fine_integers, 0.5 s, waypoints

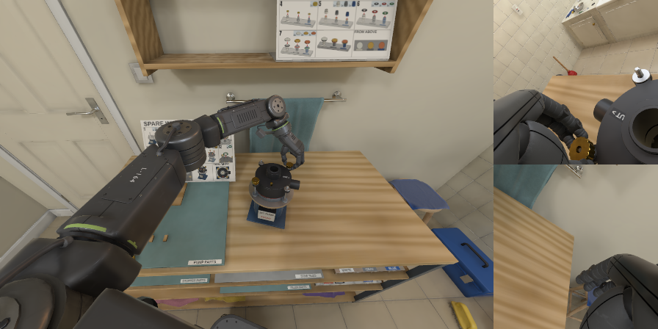R 420 -385 382, 0 0 -100, 100 0 0, 81, tips 13 -10 103, 18 89 104, 3 90 105, -11 90 102, -24 88 86. L 592 14 224, -1 -1 -100, 25 97 -1, 16, tips 12 -25 104, 20 -54 105, 5 -53 104, -9 -36 47, -18 -35 43. Base. Head 18 42. Camera 135 24 615, 71 23 -67, 31 -95 0
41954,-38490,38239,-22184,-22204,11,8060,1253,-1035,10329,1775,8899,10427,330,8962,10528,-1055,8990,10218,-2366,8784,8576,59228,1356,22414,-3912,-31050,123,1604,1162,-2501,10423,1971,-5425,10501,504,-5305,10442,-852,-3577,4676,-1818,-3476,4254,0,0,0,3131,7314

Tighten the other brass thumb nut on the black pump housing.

41919,-38483,38252,-22182,-22203,-2,8060,1252,-1034,10330,1776,8898,10428,330,8961,10529,-1056,8989,10218,-2366,8784,8577,59128,1372,22427,-3888,-31066,80,1588,1129,-2380,10424,1974,-5515,10499,507,-5415,10443,-901,-3527,4714,-1783,-3477,4256,-3,-4,-2,3128,7315
